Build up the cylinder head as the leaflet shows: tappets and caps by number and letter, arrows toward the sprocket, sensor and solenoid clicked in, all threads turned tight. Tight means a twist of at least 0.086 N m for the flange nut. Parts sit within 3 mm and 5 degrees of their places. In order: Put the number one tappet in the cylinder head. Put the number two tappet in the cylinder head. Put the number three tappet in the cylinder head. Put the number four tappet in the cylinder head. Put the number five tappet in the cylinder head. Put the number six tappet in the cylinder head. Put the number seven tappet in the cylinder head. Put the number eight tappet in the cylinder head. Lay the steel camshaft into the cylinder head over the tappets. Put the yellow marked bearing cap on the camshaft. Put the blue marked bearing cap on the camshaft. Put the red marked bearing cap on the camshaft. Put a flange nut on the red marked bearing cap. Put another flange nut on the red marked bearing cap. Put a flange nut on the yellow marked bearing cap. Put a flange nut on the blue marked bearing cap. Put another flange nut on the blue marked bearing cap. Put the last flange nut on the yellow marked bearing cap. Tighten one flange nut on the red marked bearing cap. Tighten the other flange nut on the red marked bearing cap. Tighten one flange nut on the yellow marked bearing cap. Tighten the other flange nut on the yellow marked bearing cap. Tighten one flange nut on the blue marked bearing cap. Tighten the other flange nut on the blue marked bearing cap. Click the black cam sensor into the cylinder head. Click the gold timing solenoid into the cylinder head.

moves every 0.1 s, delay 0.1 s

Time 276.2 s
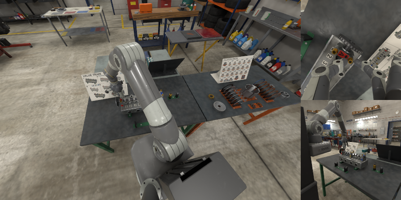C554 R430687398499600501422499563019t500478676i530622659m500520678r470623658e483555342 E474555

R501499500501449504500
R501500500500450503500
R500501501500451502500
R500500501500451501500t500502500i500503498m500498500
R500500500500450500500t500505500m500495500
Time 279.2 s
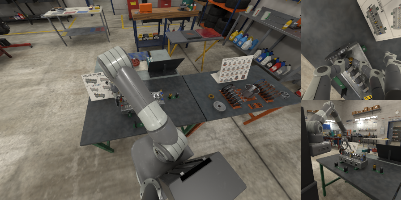C554 R430687398500600500548500588007t500483676i530600675m500514678r470598675e469556332 E474555

R500500499500557500500
R500501499500557500500
R500501500500557500500
R500500499500556499500
R500500499500556499500
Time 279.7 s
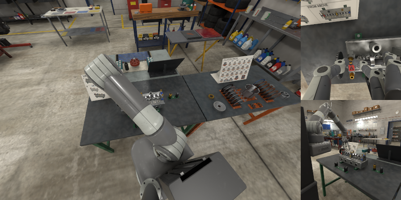C554 R430687398499600499600501495007t500484675i530600675m500514678r470598675e460559324 E474555

R500501500501543500500
R500501500501521500500m500490496r500499500
Rt500503499m500495498
Rt500499500m500501500r500501500
Rt500498500m500502500r500501500
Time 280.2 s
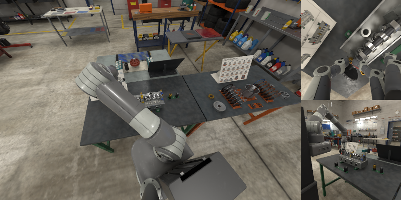C554 R430687398500600500578501438007t500484675i530600675m500514678r470597676e453562319 E474555

R500500500500500500500t500497500m500502500
Rt500496500m500503500
Rt500496500m500503500
Rt500498500i500502499m500503500r500502499
Rt500499500i500513492r500513492
Ri500519488r500519488
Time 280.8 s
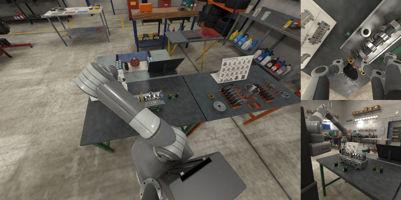C554 R430687398500600500578500438017t500479676i530600674m500519678r470599675e454562319 E474555

Rt500499500i500518488m500501500r500519487
Ri500511491r500513490
Ri500508493r500509493
Rt500499500i500505496m500501500r500506495
R501500500500487500500i500507494
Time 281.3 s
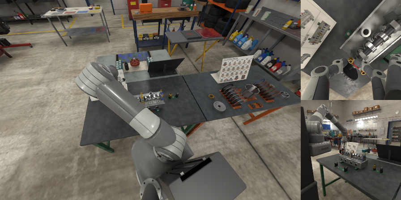C554 R430687398500600500578500438019t500478676i530619662m500520678r470622659e454562319 E474555

R501499500500468500500
R500500500500456500500r500501499
R500501501500453500500
R500503500500453500500
R500503501500453500500
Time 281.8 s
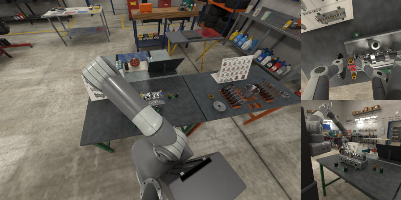C554 R430688398500600500600500502020t500477676i530625657m500520678r470624657e459559324 E474555

R500502500500465500500
R499501499500483500500m500499500
R499501499500495500500t500504501m500495500
Rt500504501
Rm500495500
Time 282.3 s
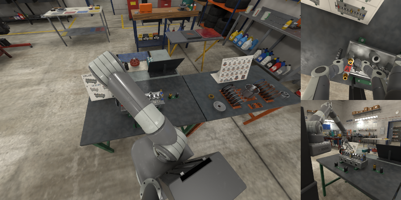C554 R430688398500600501590500545015t500480676i530625657m500518678r470625657e464557328 E474555

Rt500505500m500495500
Rt500500499m500498500
Rt500509496i500498501m500487494r500497503
Rt500517492i500495504m500474487r500493506
Rt500523489i500492506m500467481r500493506
R500500500500508500500i500492506m500468483r500492506
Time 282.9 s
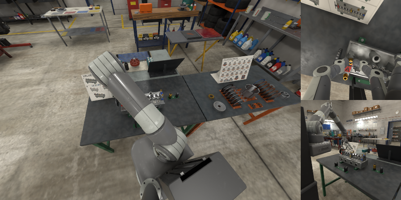C554 R430688398500600501590500544007t500483675i530621660m500514677r470621661e463558328 E474555

R500500500499520500500i500492506r500492506
R501500499499527500500i500492505r500492506
R501500499500529500500t500521490i500492505r500492505
R501500499500530500500i500492505r500492505
R500500499500530500500i500492505r500492505
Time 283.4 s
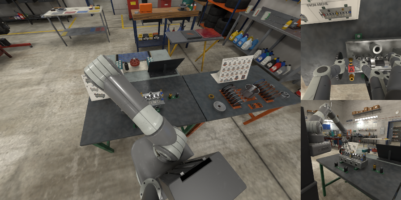C554 R430689398500600500600500503007t500484675i530609668m500513677r470609669e460559325 E474555

R500500499500523500500i500492505r500492505
R500500499500512500500i500492504
R500500498500505500500i500492504
hold
hold
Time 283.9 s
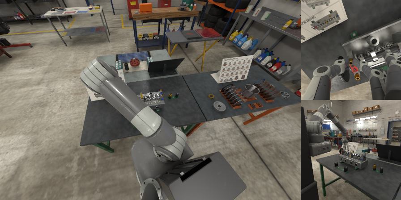C554 R430688398501600501597500474007t500483675i530597675m500514677r470600675e456561322 E474555

Rt500515493m500477489
R501500498499500501500t500505498i500501500m500493497
Rt500499500i500502499m500501500
Rt500498500m500502500
Rt500497500m500504500
Rt500497500m500504500
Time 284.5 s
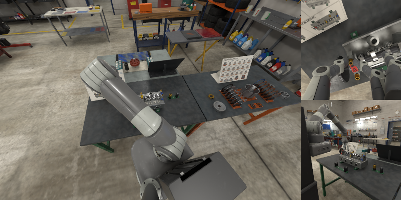C554 R430688398500600500597500474011t500481676i530597675m500515677r470600675e457561323 E474555

Rm500504500
hold
Ri500506497m500502500r500506497
Rt500499500i500515491r500514491
Ri500520488m500502501r500517488
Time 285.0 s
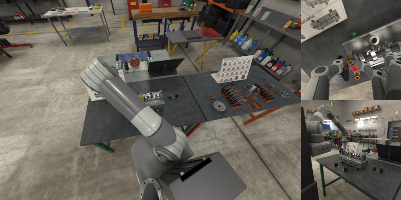C554 R430688398500600500597500474018t500478676i530599674m500519677r470601674e457561323 E474555

Ri500519488r500514490
Ri500512491r500512490
R500498500i500507494r500508493
R500491499500498500500i500504496r500504496
R500486499500495500500i500505496
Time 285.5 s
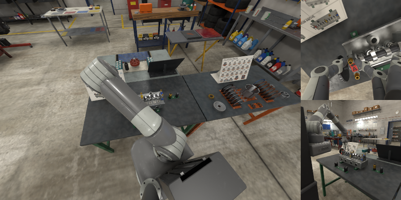C554 R430688398500600500597500474020t500477676i530620661m500521678r470620661e457561323 E474555

R500487499500488500500i500505496
R500490498500478500500
R501494497500466500500
R502496496500457500500
R502497495500451500500
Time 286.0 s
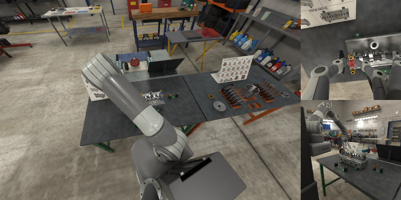C554 R430682397500600500600500509020t500477676i530623658m500521678r470619662e462555323 E474555

R501497494500447500500
R501496494500446500500
R501496495500446500500
R502497494500446500500
R501497494500446500500
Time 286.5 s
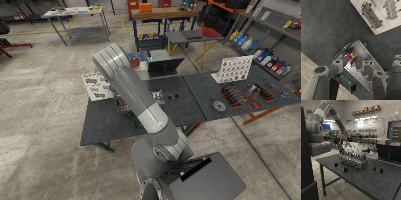C554 R431680394500600500545500589020t500477676i530623658m500521678r470620662e471550327 E474555

R501496495500446500500
R501496495500447499500
R501496494500447499500
R501497494499446500500
R502497494499446500500
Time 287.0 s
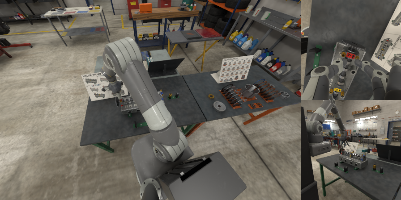C554 R431679391500600501445499583020t500477676i530623658m500521678r470620662e480547331 E474555

R502496495500447500500
R501496494500447500500
R501496494500446499500
R501497495500446499500
R501497495500447500500
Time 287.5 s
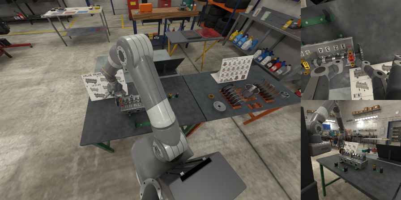C554 R432677387500600500400500493020t500477676i530623658m500521678r470620662e489545336 E474555

R501497495500449500500
R501497495500452500500
R501499496499458500500
R500503496499466500500
R500513497500477500500
